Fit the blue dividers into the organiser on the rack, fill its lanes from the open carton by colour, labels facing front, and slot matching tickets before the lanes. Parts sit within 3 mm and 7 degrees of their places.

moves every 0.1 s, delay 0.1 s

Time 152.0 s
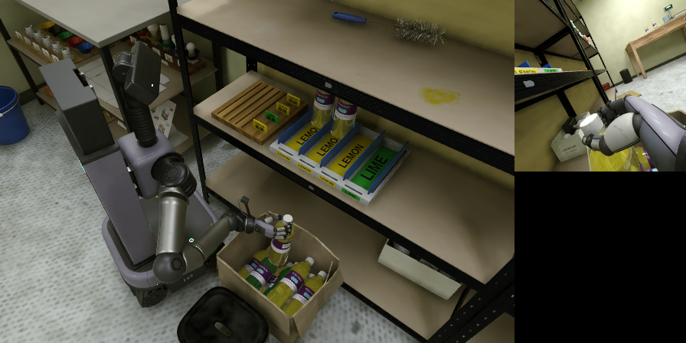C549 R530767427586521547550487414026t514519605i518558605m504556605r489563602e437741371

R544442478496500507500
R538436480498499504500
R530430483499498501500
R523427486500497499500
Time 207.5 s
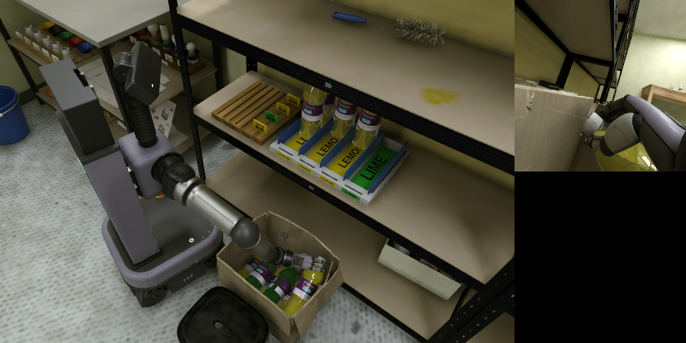C549 R559814415582554519554440441025t512520604i516559605m503556604r489562602e489739396

R483450495520503486500
R484453493520503487500
R489460490521503488500
R493467487522503489500
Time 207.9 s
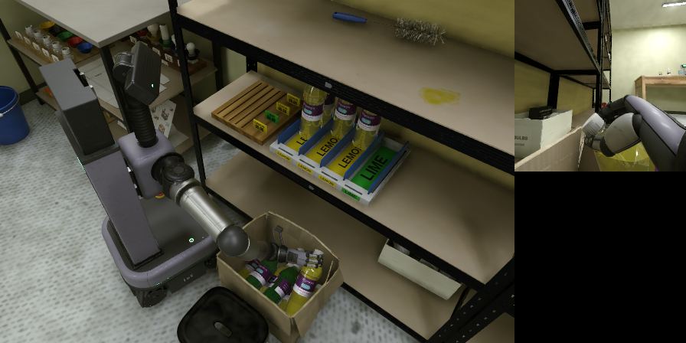C549 R555798413589537527544448426025t511520604i516558605m503556604r489563603e480735386

R496474484522503489500
R497478481522502490500
R495481478522501489500
R492484474522501489500t506530489i501484495r500493498e488496491
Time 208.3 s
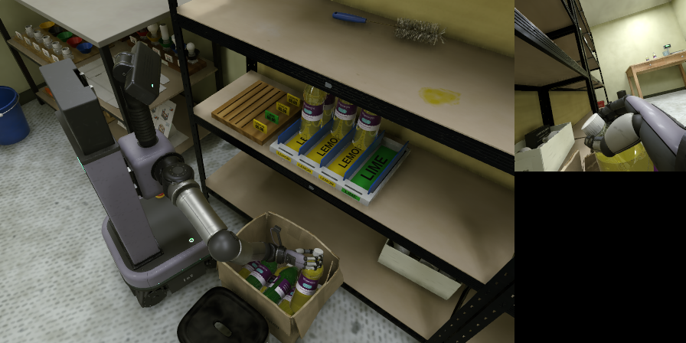C549 R554791407593519532537463415025t510520604i516558605m503556605r489563603e475733382

R489486471521501489500e489495492
R486486470520501489500
R483481474518501490500
R479474483516501491500
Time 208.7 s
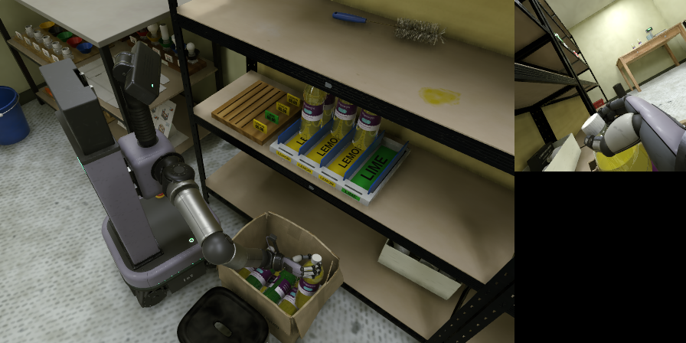C549 R550787399594502533533478408025t511519604i517558605m503556605r489563602e472732380

R476464497511501493500
R475458510
R481466513
R489478509501500499500t507530489
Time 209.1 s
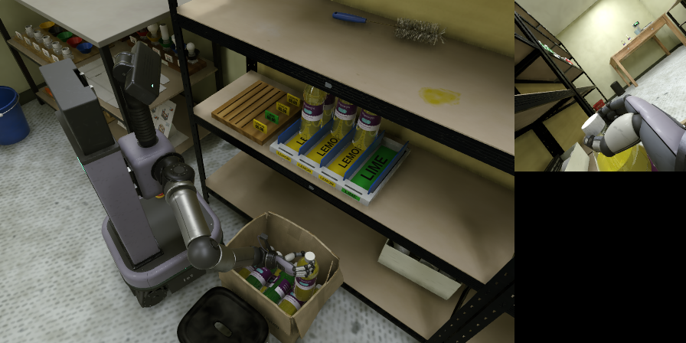C549 R542775398594491532531487406025t511519604i517558605m503556605r489562602e460729374

hold
hold
hold
hold
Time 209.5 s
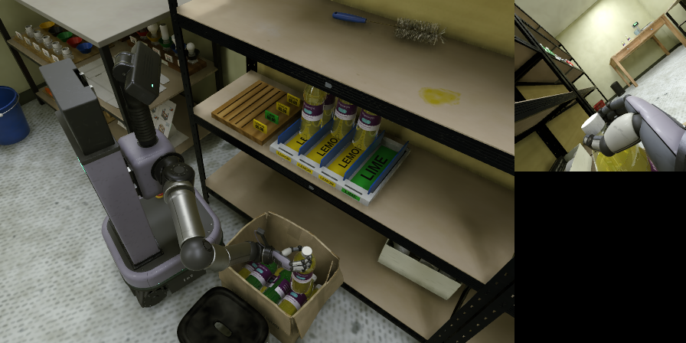C549 R541773399594490532531488406025t512519604i517558605m503556604r489562602e458728374

R501493504499501500500
R502487508499502501500
R505475516499504501500
R507464524500505501500
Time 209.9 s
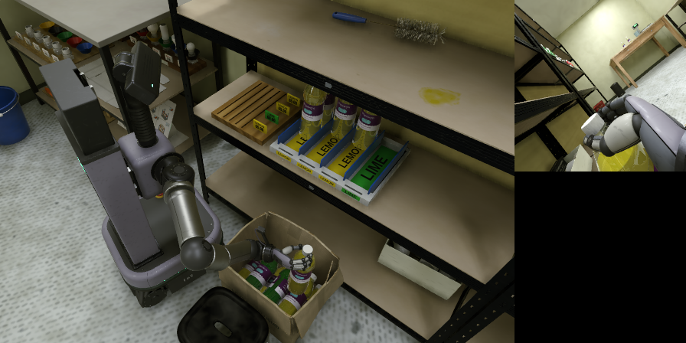C549 R542770401595491530529487405025t512519604i517558605m503556604r489562602e457728374

R509452533499507501500
R510444538499508502500
R508438538499508502500
R506435537499508502500
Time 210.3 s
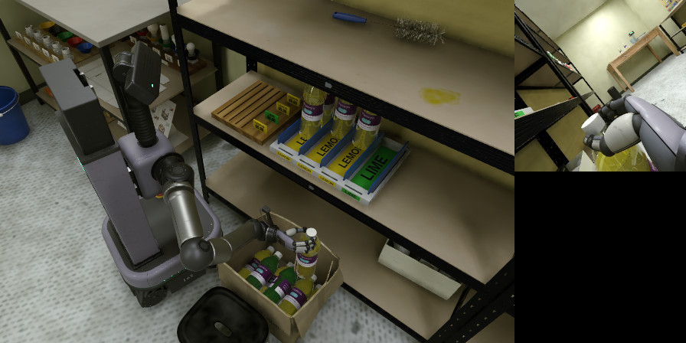C549 R545757410597493523522487403025t512519604i517558605m503556604r489562602e457729374

R501432533499506502500
R497430529499505502500
R492428525499504501500
R488427521
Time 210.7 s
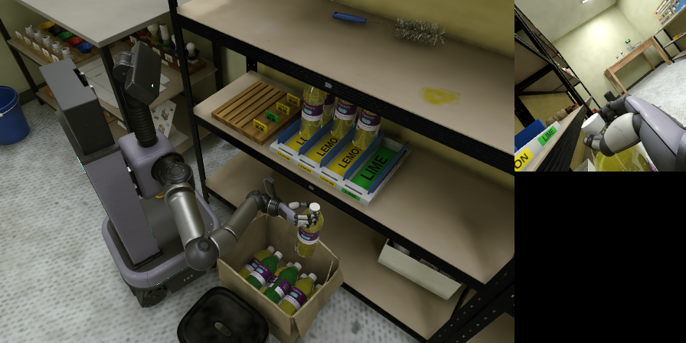C549 R545734421599496515515487402025t512519604i517558605m503556604r489562602e461730375

R485427518499502500500
R483427515499501501500
R481427513
R480427511
